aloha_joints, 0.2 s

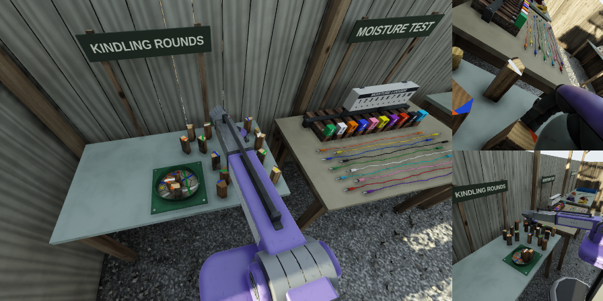R joints -4 83 191 -34 -98 113, 693 -63 122, 0 -1 -100, -33 -94 1, 35, tips 15 23 122, 23 73 123, 6 72 123, -9 32 78, -18 32 70. Torso joints 699. Base. Head -12 50. Camera 32 155 874, 63 -14 -77, -21 -98 0
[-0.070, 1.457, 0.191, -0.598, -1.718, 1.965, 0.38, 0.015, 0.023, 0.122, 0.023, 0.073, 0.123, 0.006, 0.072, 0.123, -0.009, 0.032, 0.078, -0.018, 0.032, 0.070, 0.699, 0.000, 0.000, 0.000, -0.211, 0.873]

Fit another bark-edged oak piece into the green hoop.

[-0.071, 1.454, 0.191, -0.597, -1.716, 1.967, 0.33, 0.015, 0.022, 0.122, 0.024, 0.068, 0.123, 0.006, 0.068, 0.123, -0.009, 0.032, 0.078, -0.018, 0.032, 0.071, 0.699, 0.000, 0.000, 0.000, -0.211, 0.873]
